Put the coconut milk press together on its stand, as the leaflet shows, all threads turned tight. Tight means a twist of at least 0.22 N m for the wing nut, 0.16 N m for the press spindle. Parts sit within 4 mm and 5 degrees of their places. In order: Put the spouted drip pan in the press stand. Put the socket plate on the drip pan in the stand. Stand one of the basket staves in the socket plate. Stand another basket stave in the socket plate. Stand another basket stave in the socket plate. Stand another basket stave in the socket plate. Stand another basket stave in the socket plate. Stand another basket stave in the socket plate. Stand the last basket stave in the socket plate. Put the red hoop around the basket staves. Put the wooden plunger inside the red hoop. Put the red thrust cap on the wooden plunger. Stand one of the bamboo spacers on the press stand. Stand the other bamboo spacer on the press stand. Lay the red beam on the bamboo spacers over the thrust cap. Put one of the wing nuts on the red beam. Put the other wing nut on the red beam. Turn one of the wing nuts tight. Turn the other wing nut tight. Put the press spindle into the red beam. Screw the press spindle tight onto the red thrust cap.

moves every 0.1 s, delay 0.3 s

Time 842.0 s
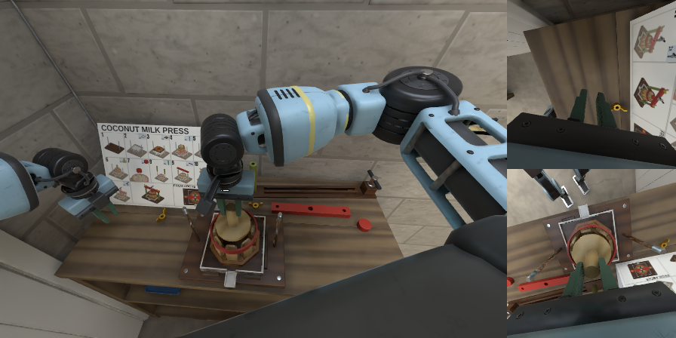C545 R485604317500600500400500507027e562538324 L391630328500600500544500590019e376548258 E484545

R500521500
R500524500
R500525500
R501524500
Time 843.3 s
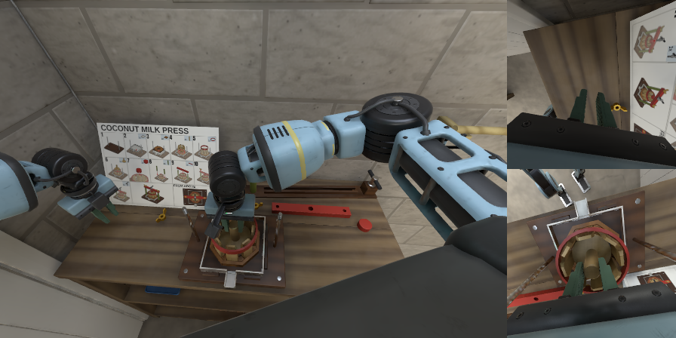C545 R485623316500600500400500507027e560548325 L391630328500600500544500590019e376548258 E484545

hold
R500500500500500500517
hold
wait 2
R500497500
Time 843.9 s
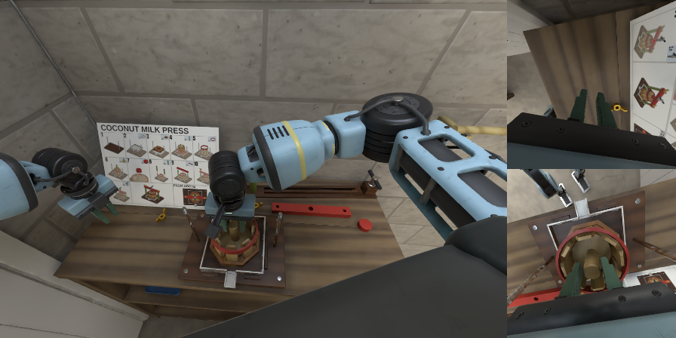C545 R485623316500600500400500507044e560548325 L391630328500600500544500590019e376548258 E484545

R500491500
R501485500
R504482501
R513485505500500500518
R530493513
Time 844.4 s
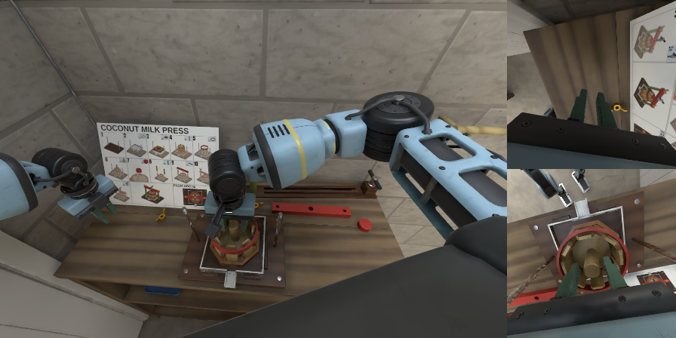C545 R485620316500600500400500507044e561546325 L391630328500600500544500590019e376548258 E484545

R546501519
R555505521e552498492
R557507522e553498488
R558507522e553501484
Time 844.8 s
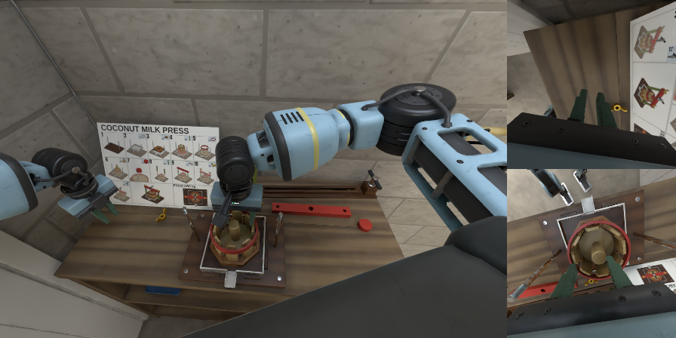C545 R495615320500600501400500507062e574544324 L391630328500600500544500590019e376548258 E484545

R558507520e552502480
R559507517e548502477
R560507514e546502474
R560508511e544503471
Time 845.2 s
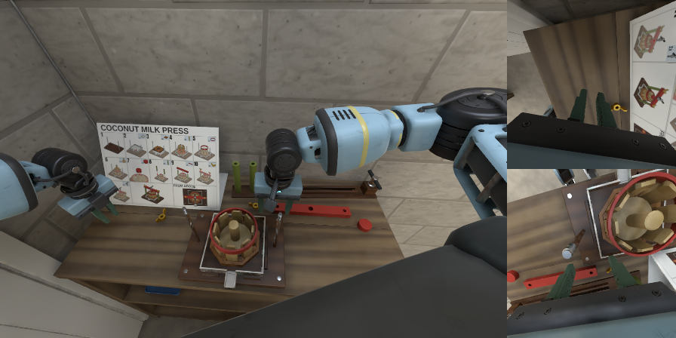C545 R520618330500600500400500507062e597544317 L391630328500600500544500590019e376548258 E484545

R560507508e542503468
R561507504e539504465
R562508501e537504462
R562507499
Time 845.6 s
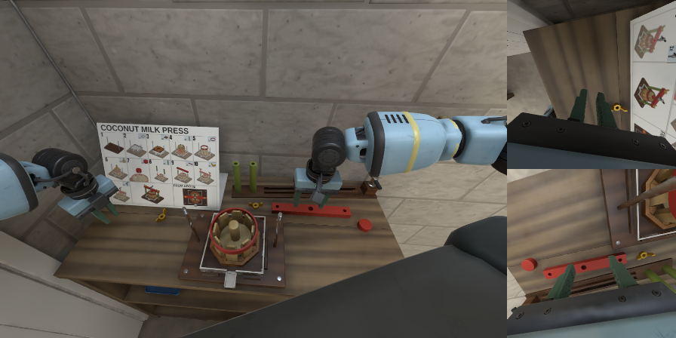C545 R546621336500600500400500507062e617545304 L391630328500600500544500590019e376548258 E484545

R561510497
R558516497
R552525498
R538538498
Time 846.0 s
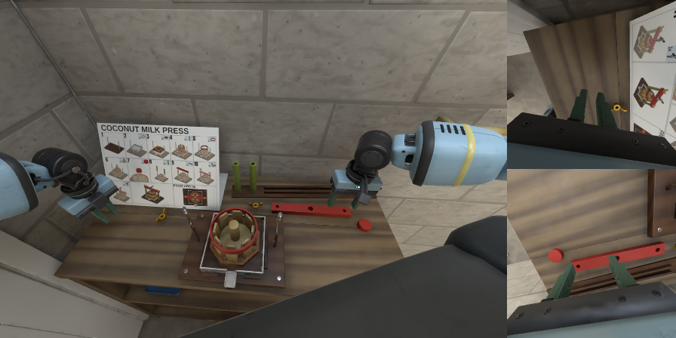C545 R574625337500600500400500507062e632547287 L391630328500600500544500590019e376548258 E484545

R523543499
R510536500
R503524500
R500511500
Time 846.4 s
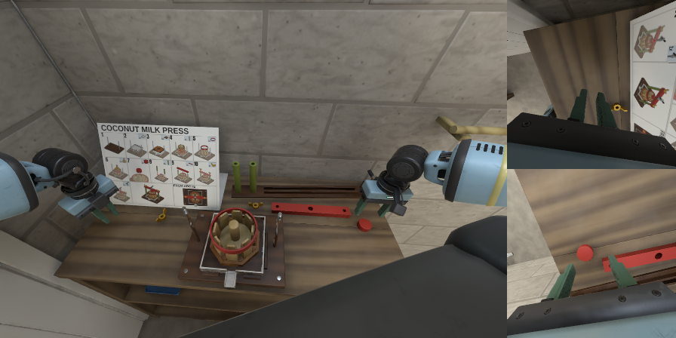C545 R594638336500600500400501507062e636550281 L391630328500600500544500590019e376548258 E484545

hold
hold
R500505499
R500511499
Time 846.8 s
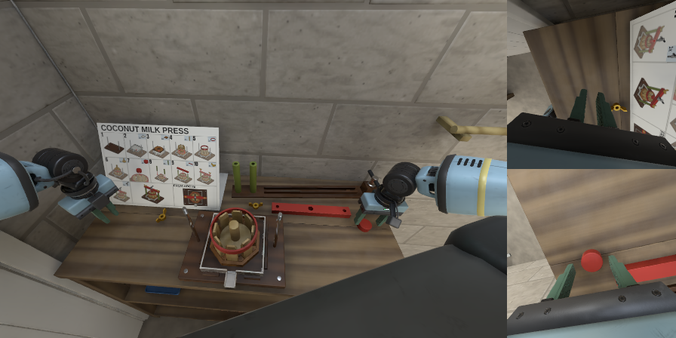C545 R595647336501600500400501507062e634552283 L391630328499600500544500590019e376548258 E484545

R500513499
R500512500
R500508500501499500500
Re500497501
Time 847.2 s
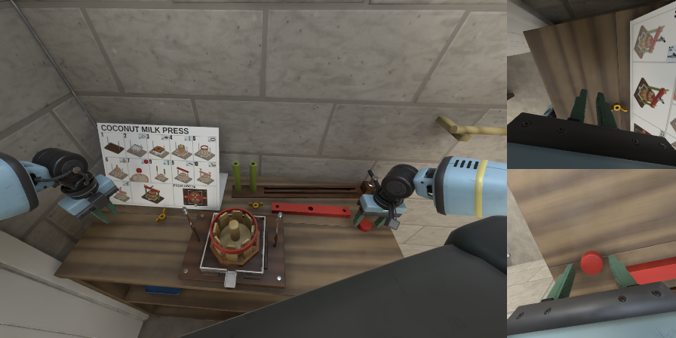C545 R595650336501600500400501507062e634553284 L391630328500600500544500590019e376548258 E484545

R500499500500500500500
R499499500500500500460
R500500500500500500460
R500500500500500500460
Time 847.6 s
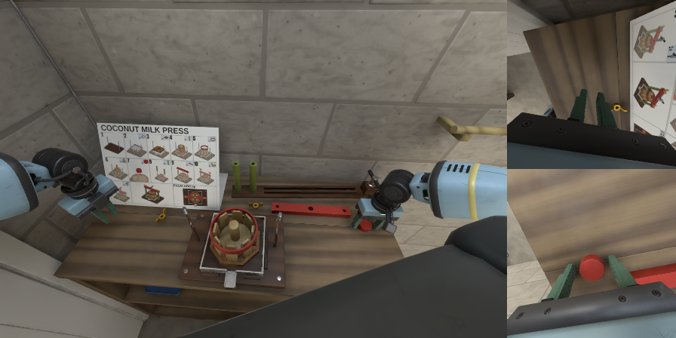C545 R595653335501600501400501506062e633552285 L391630328500600500544500590019e376548258 E484545

R500500500500500500460
R500500500500500500490
R500500500500500500490
R500500500500500500490
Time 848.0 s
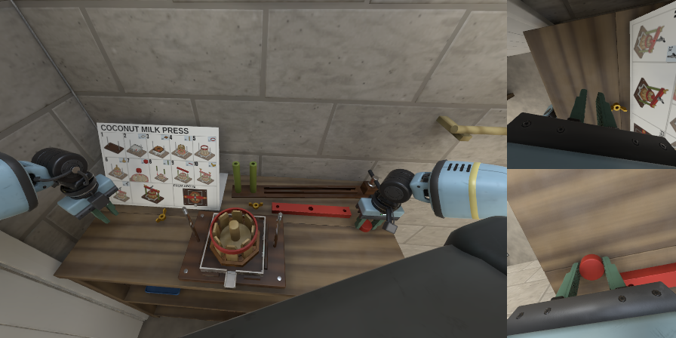C545 R595653335501600500400501506041e633552285 L391630328500600500544500590019e376548258 E484545

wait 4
R500492500
R498483500
R489472501
R478465502
R463466503
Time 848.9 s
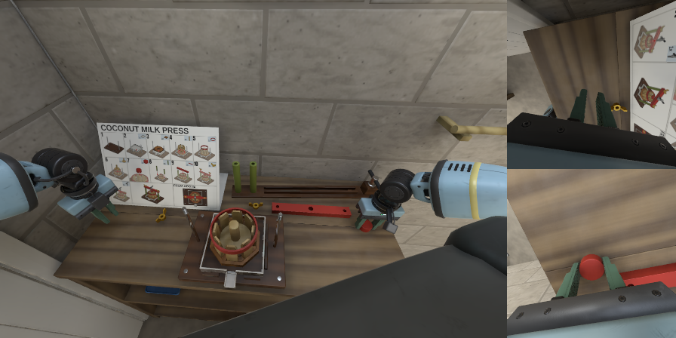C545 R595650335501600501400501506041e634551283 L391630328500600500544500590019e376548258 E484545

R449473503
R442479503e477495533
R439482503e472493537
R439483502e468494537
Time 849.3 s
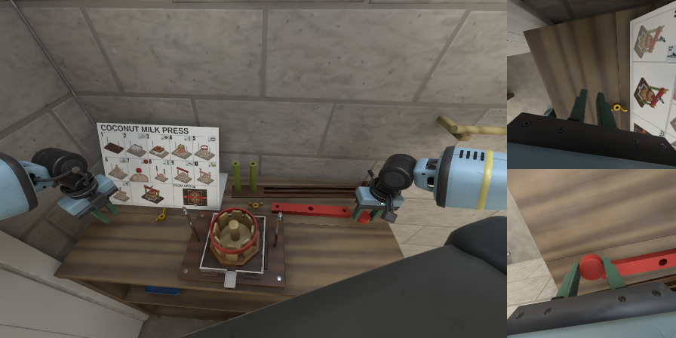C545 R583637336501600501400501506041e632550288 L391630328499600500544500590019e376548258 E484545

R440484499e465496535
R440482497500501501500e462494533
R441483494
R441483491
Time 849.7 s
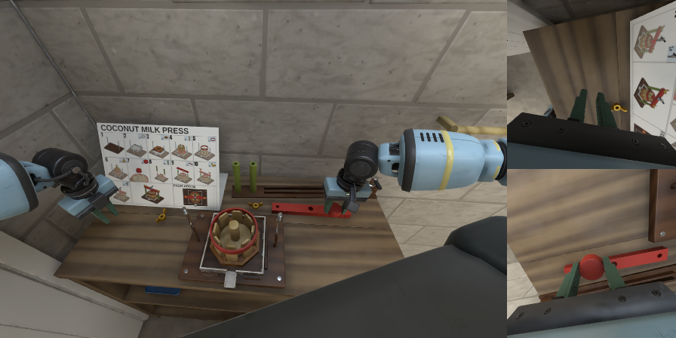C545 R556629337501600501400501506041e618547303 L391630328499600500544500590019e376548258 E484545

R441483487
R442484484e452492523
R443484482e451491520
R444483480500500500500e451492516
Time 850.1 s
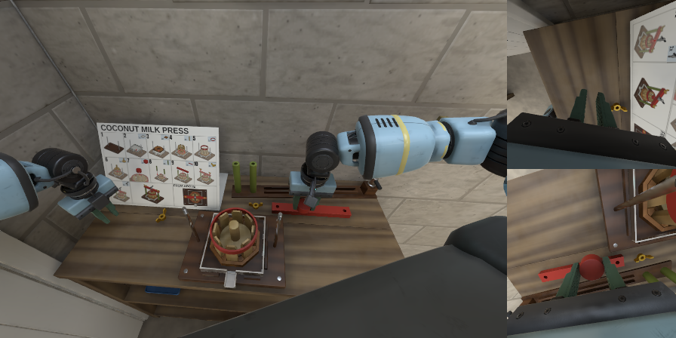C545 R530621333500600501400500507041e600545316 L391630328499600500544500590019e376548258 E484545

R444483478e448494513
R445483479e448493509
R450488480e451495506
R465498486e465500502
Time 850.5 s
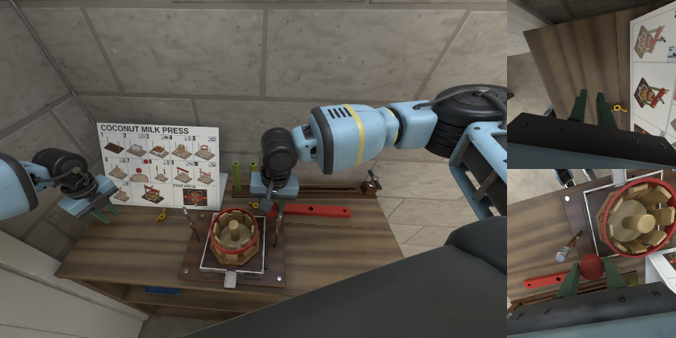C545 R505614325500600501400500507041e577541323 L391630328499600500544500590019e376548258 E484545

R481508492e480506501
R493508498e492504500
hold
hold
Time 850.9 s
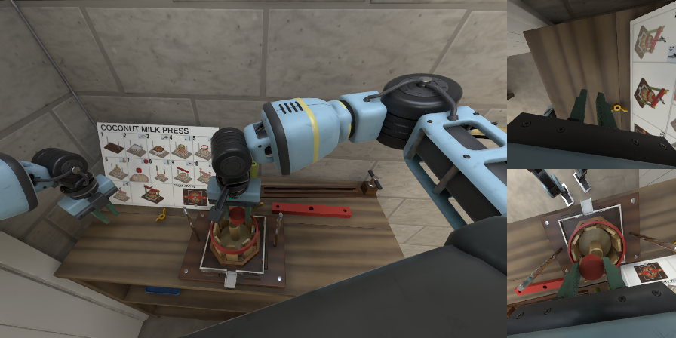C545 R486611317501600501400500507041e562541325 L391630328500600500544500590019e376548258 E484545

hold
R500500499
R500501499
R500503499
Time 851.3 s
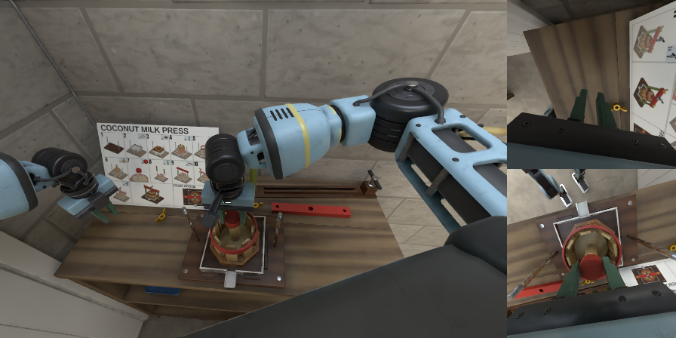C545 R485613317500600501400500507041e561542325 L391630328500600500544500590019e376548258 E484545

R500505498
R500505498
R500504499
R500504500
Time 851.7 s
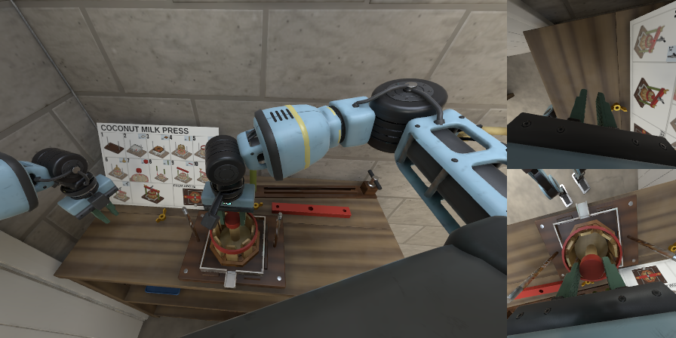C545 R485614316500600501400500507041e561543325 L391630328500600500544500590019e376548258 E484545

R500505500
R501505500
R501504500
R500504500
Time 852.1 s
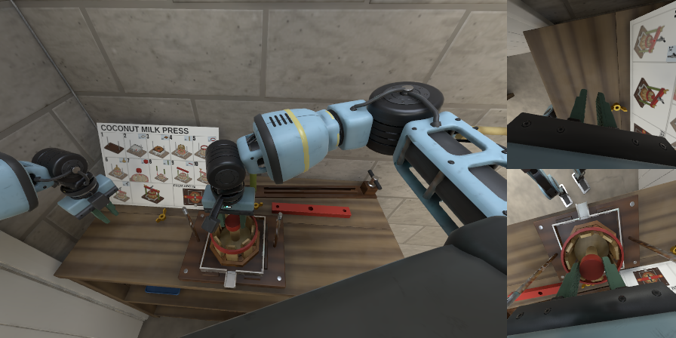C545 R485616316500600501400500507041e560544325 L391630328500600500544500590019e376548258 E484545

hold
hold
R500501500500500499517
hold
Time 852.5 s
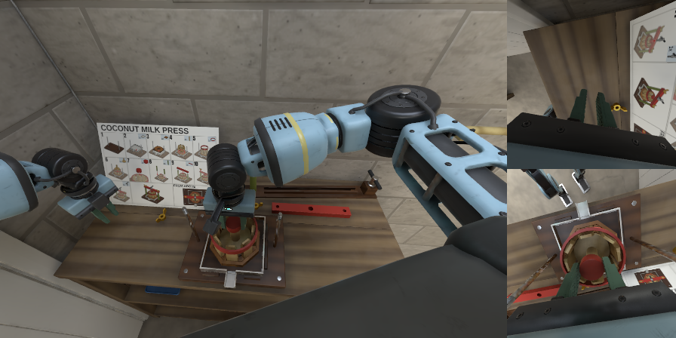C545 R485618316500600501400500507041e560545325 L391630328499600500544500590019e376548258 E484545

hold
hold
R500499500
R500493500
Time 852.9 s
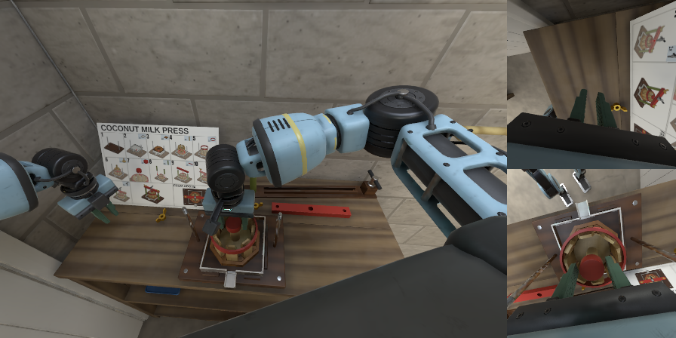C545 R485619316501600501400501507058e560545325 L391630328500600500544500590019e376548258 E484545

R500486502500502501500
R499482511500510501500
R499483523500520500486
R498488539500534500500e500493500
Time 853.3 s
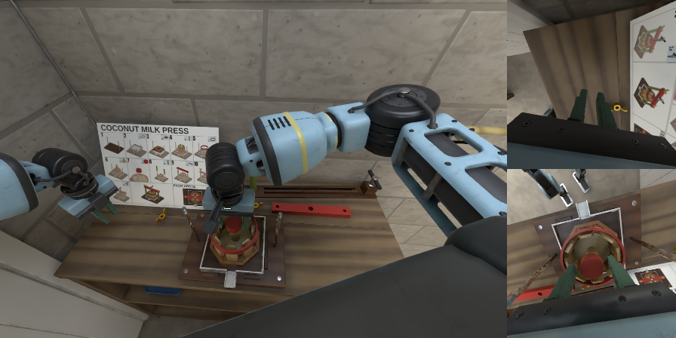C545 R485615316500600501400500508058e561543325 L391630328500600500544500590019e376548258 E484545

R498494551500545500500e496497500
R498496557500550500500e492500500
R498496558500550500500e486502500
R498496558500550500500e482503499
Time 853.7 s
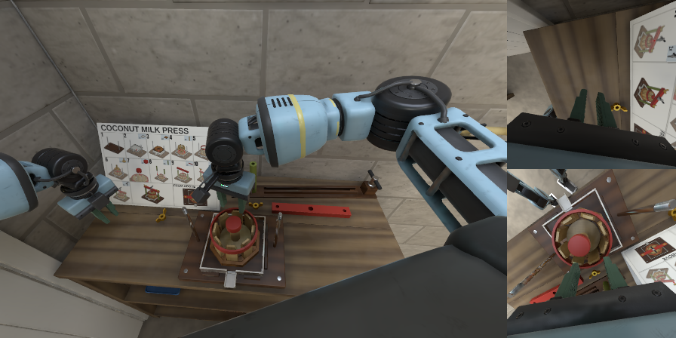C545 R485610332500600500415500553044e561541325 L391630328500600500544500590019e376548258 E484545

R498496557501550500500e477504498
R498497552501545500500e473505497
R498499546501540500500e469507496
R498504536501532500500e471509495
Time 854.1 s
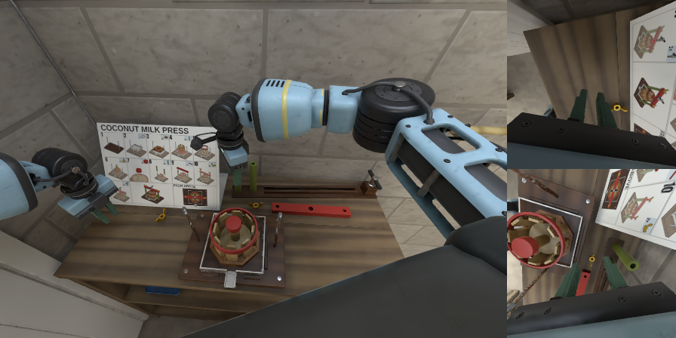C545 R484608357500600499476501597044e553542324 L391630328499600500544500590019e376548258 E484545

R498513521501519500500
R499515510501508500500
R500509503
R500502501
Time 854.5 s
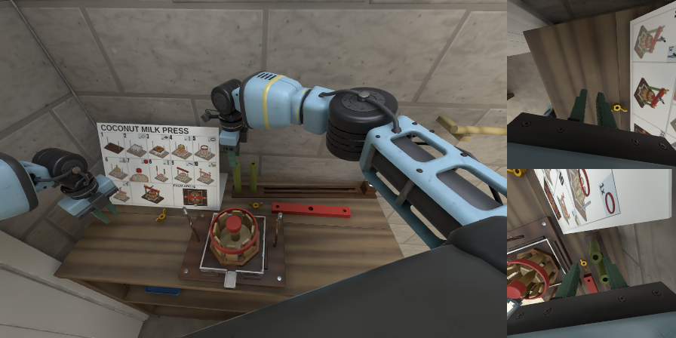C545 R483610372500600499523501597044e541546322 L391630328500600500544500590019e376548258 E484545

hold
R500500500500500500500
R500505500
R500513499
R499519499
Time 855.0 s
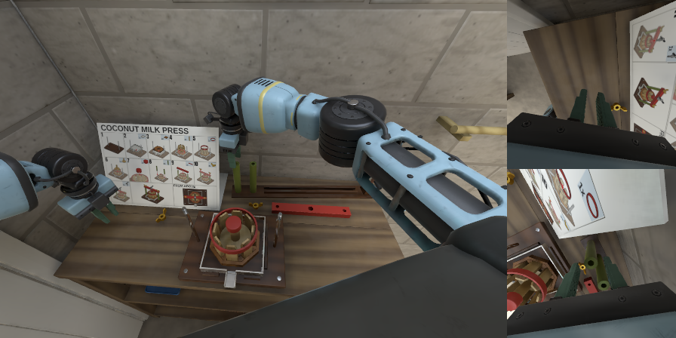C545 R483613373500600500525500597044e540548322 L391630328500600500544500590019e376548258 E484545

R499520499
R500515500
R500507500
R500501500
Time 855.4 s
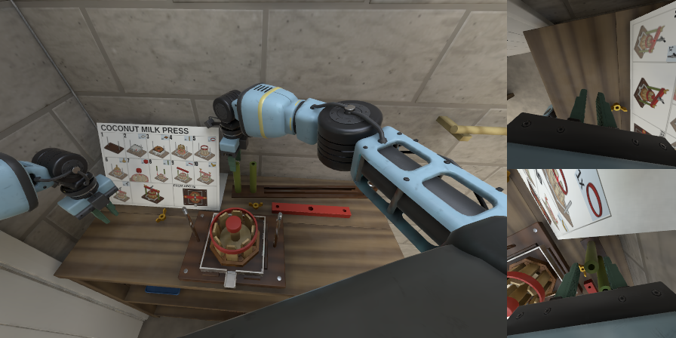C545 R483619372500600499525501597044e539552321 L391630328500600500544500590019e376548258 E484545

hold
R500500500500500500460
R500500500500500500460
R500500500500500500463
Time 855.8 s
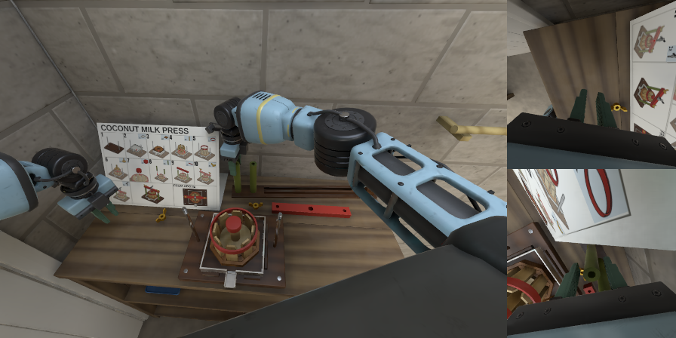C545 R483622372500600499525501597044e539553321 L391630328500600500544500590019e376548258 E484545

hold
hold
hold
hold
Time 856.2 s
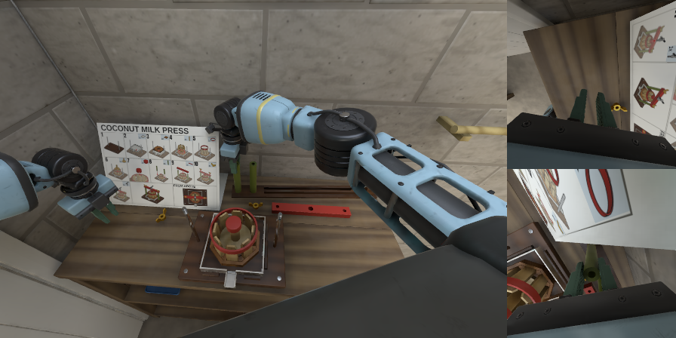C545 R483622372500600499525501597025e539553321 L391630328500600500544500590019e376548258 E484545

hold
R500493500
R500486500
R500481500
R499481499
R497478496e503484501
R495474489
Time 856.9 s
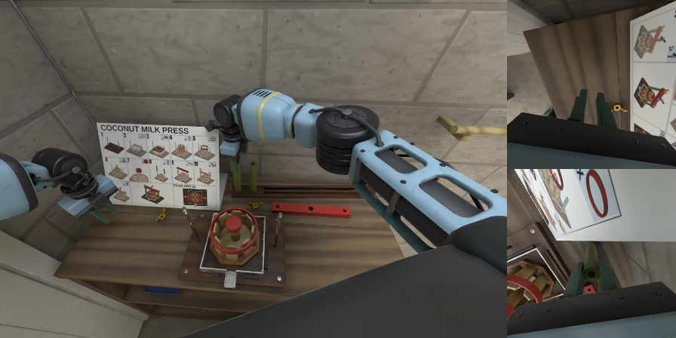C545 R483618372500600500525500597025e540550322 L391630328500600500544500590019e376548258 E484545

R488469476
R481465463
R477463456
R476463455499500500500e499474496
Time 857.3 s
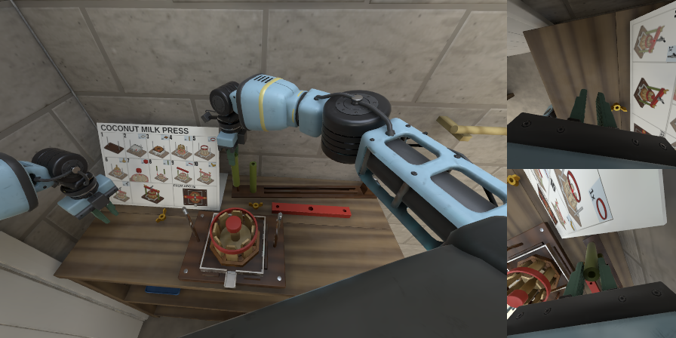C545 R480605367500600500525500597025e543542322 L391630328500600500544500590019e376548258 E484545

R476462455
R476461454
R476462454
R476463455
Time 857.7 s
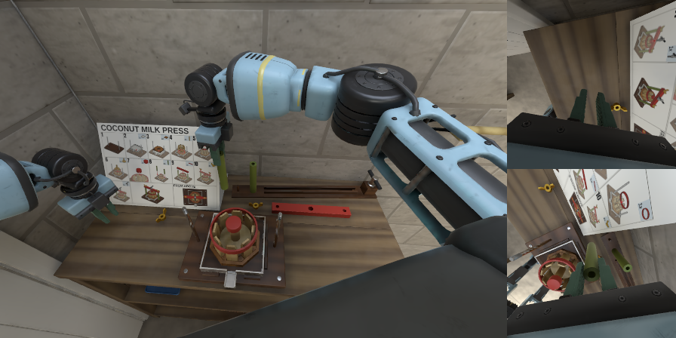C545 R471591350500600500524500597025e543531321 L391630328500600500544500590019e376548258 E484545

R476463456e482477488
R478467459e482476486
R484483470e486486490
R490499482e492498496
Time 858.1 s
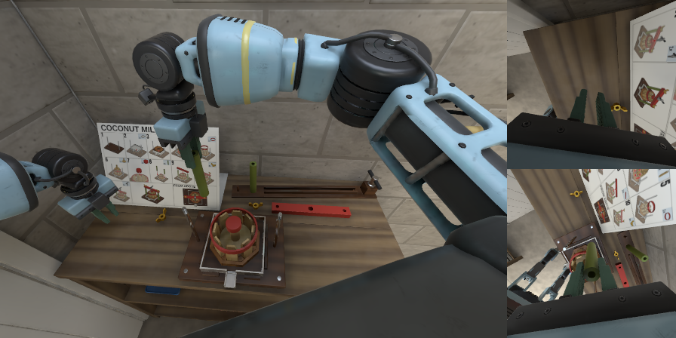C545 R461574330500600500524500597025e536522317 L391630328500600500544500590019e376548258 E484545

R496507492
hold
hold
hold
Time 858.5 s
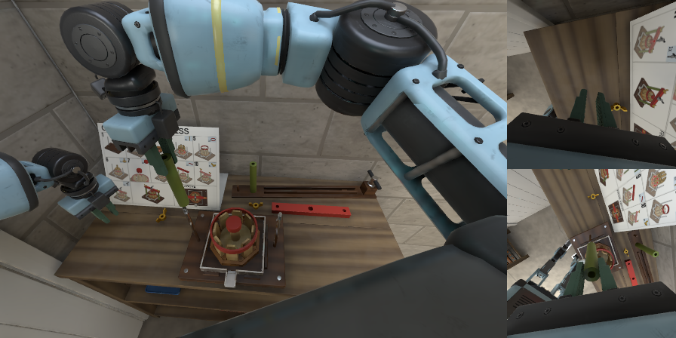C545 R455569318500600500524500597025e532519314 L391630328500600500544500590019e376548258 E484545

hold
R500502501
R501504500
R501506500
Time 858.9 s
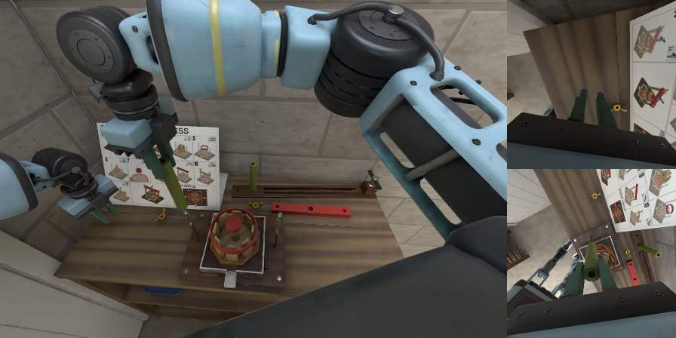C545 R455569318500600500524500597025e532519314 L391630328500600500544500590019e376548258 E484545

R500506500
R500505500
R500505500
R500505500
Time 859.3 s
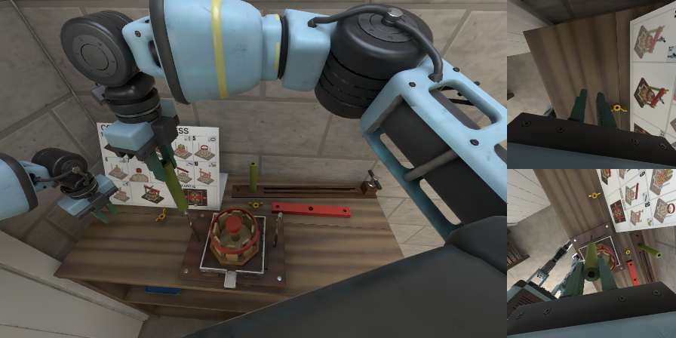C545 R455571319500600500524500597025e533520315 L391630328500600500544500590019e376548258 E484545

R500505500
R500505500
R500505500
R500505500
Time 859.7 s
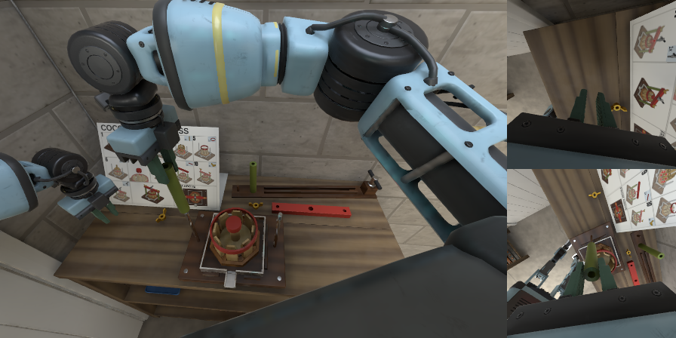C545 R455573318500600500524500597025e533521315 L391630328500600500544500590019e376548258 E484545

R500506500
R500506499
R500505499
R500505500
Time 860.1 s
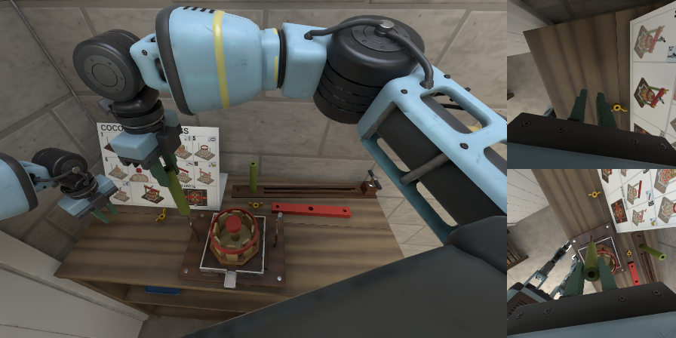C545 R455576319500600500524500597025e533522316 L391630328500600500544500590019e376548258 E484545

R500505500
hold
hold
hold
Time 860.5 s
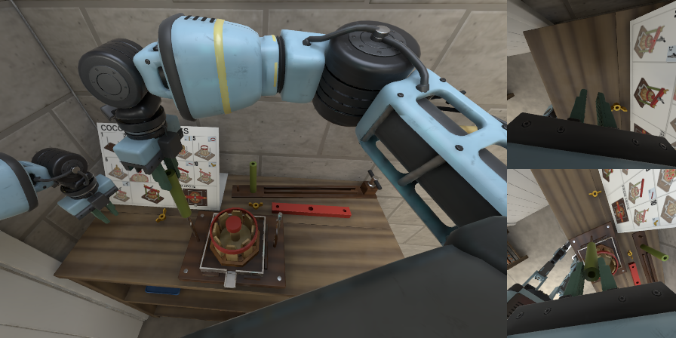C545 R455578318500600500524500597025e533524316 L391630328500600500544500590019e376548258 E484545

R500512500
R500525500
R501534500e498513503
R500537500
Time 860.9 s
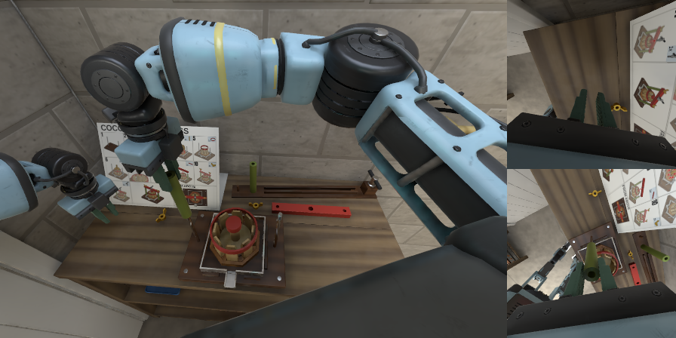C545 R455580318500600500524500597025e533525316 L391630328499600500544500590019e376548258 E484545

R500539499
R500540499
R500539500
R501539500e497519501
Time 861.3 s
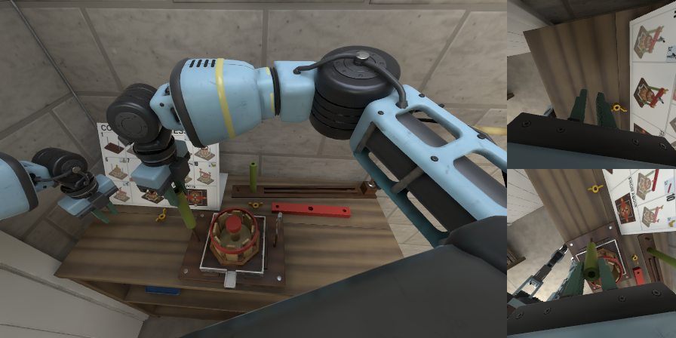C545 R455596319500600500524500597025e532532318 L391630328500600500544500590019e376548258 E484545

R500532500e497515500
R500524500e497512500
R501516500
R501510500
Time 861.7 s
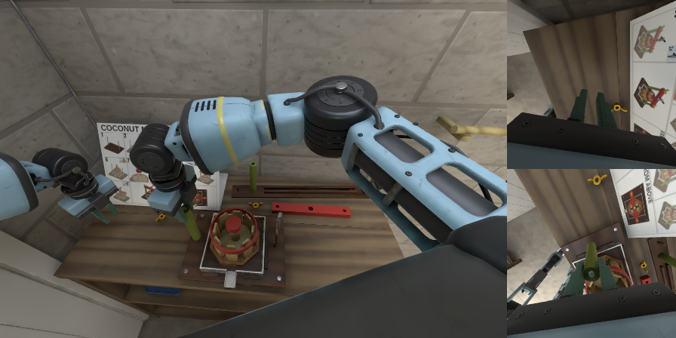C545 R455612318500600500524500597025e531541318 L391630328500600500544500590019e376548258 E484545

R501504500
hold
hold
R500500500
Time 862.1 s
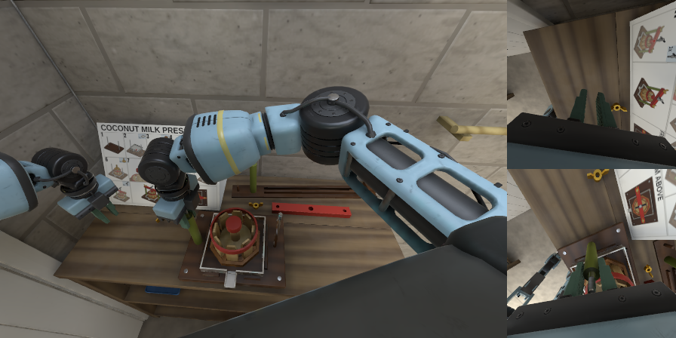C545 R455617318500600500524500597025e531543318 L391630328499600500544500590019e376548258 E484545

hold
hold
hold
R500500500500500500517
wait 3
R500497500
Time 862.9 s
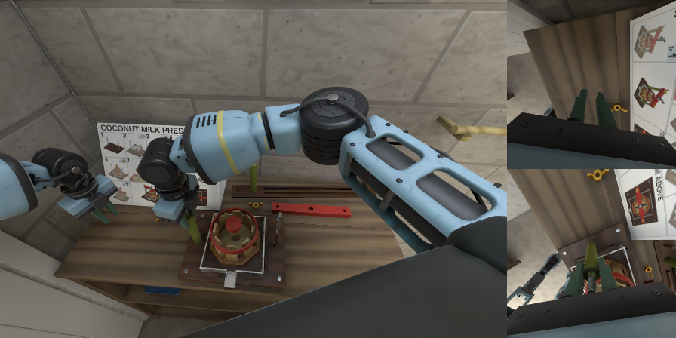C545 R455617318500600500524500597035e531543318 L391630328500600500544500590019e376548258 E484545

R500492500
R500486500
R500483500
R500482500
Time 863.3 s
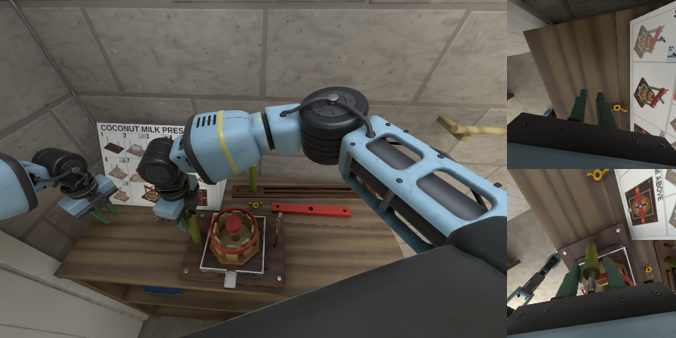C545 R455616318500600500524500597042e531542318 L391630328500600500544500590019e376548258 E484545

R501483500
R500483500
R499483500
R501483502
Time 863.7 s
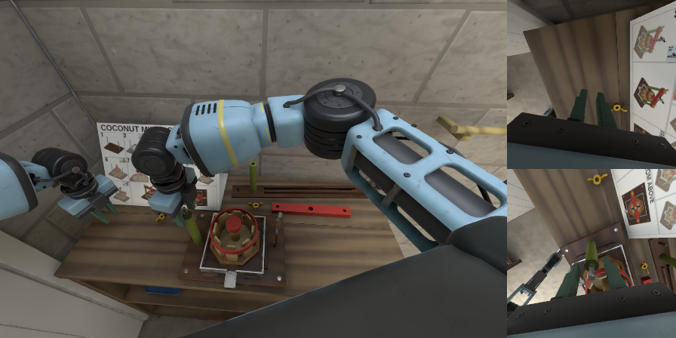C545 R455609318500600500524500597042e532539319 L391630328500600500544500590019e376548258 E484545

R506483507e506488501
R513487516500500500503
R524496530
R533504541
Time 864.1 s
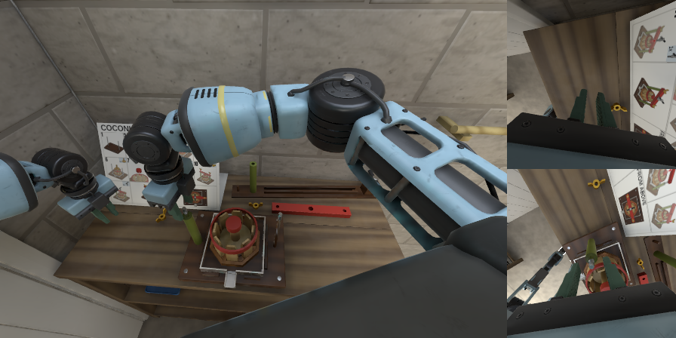C545 R456601319500600500524500597042e533534319 L391630328500600500544500590019e376548258 E484545

R537508546
R538508547e528506507
R537508547e525504505
R537508548e522506503
